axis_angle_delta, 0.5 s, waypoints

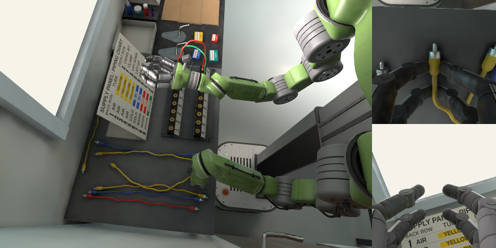R 587 -140 1146, 99 -8 15, -4 -96 -26, 22, tips 19 -19 147, 18 19 147, -18 19 147, -18 -19 147. L 373 147 818, 4 1 -100, 1 100 1, 6, tips 19 11 145, 18 -11 145, -18 -3 145, -18 5 146. Base. Camera 432 313 1776, 1 -39 -92, -100 -9 3

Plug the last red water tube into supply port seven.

right position: 0.0 0.0 0.0; gripper: 2.2; thumb: 0.0 0.0 0.0; index: 0.0 0.0 0.0; middle: 0.0 0.0 0.0; ring: 0.0 -0.1 0.0
left position: 0.0 0.0 0.0; rotation: -0.98 -0.03 0.18 0.1; gripper: 0.0; thumb: 0.0 -0.7 -0.5; index: 0.0 1.3 -0.8; middle: 0.0 0.8 -0.8; ring: 0.0 -1.0 -0.8
base: 0.0 0.0 0.0
